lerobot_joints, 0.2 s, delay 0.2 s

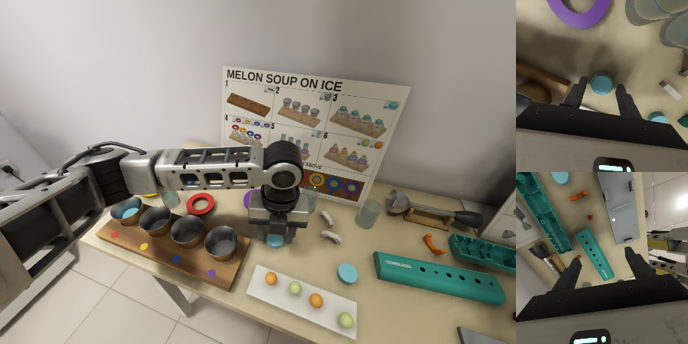R joints 101 92 -87 129 -82 100 -36, 293 -362 162, 0 0 -100, -96 27 0, 79. L joints 68 19 -82 105 71 -95 87, 373 19 23, 0 0 -100, 8 -100 0, 53. Torso joints 380. Base. Head 10 42. Camera 122 15 440, 73 13 -67, 17 -98 0
{"right_j1.pos": 100.6, "right_j2.pos": 92.1, "right_j3.pos": -87.5, "right_j4.pos": 129.5, "right_j5.pos": -82.0, "right_j6.pos": 100.5, "right_j7.pos": -36.3, "right_grip.pos": 72, "left_j1.pos": 68.5, "left_j2.pos": 19.4, "left_j3.pos": -82.1, "left_j4.pos": 104.5, "left_j5.pos": 70.6, "left_j6.pos": -95.2, "left_j7.pos": 87.5, "left_grip.pos": 48, "t1.pos": 380.2, "forward.pos": 0.0, "left.pos": 0.0, "turn_left.pos": 0.0, "pan.pos": 10.1, "tilt.pos": 42.0}

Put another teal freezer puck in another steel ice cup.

{"right_j1.pos": 100.6, "right_j2.pos": 92.1, "right_j3.pos": -87.5, "right_j4.pos": 129.5, "right_j5.pos": -82.0, "right_j6.pos": 100.5, "right_j7.pos": -36.3, "right_grip.pos": 72, "left_j1.pos": 68.5, "left_j2.pos": 19.4, "left_j3.pos": -82.0, "left_j4.pos": 104.5, "left_j5.pos": 70.6, "left_j6.pos": -95.2, "left_j7.pos": 87.5, "left_grip.pos": 30, "t1.pos": 380.2, "forward.pos": 0.0, "left.pos": 0.0, "turn_left.pos": 0.0, "pan.pos": 10.1, "tilt.pos": 42.0}
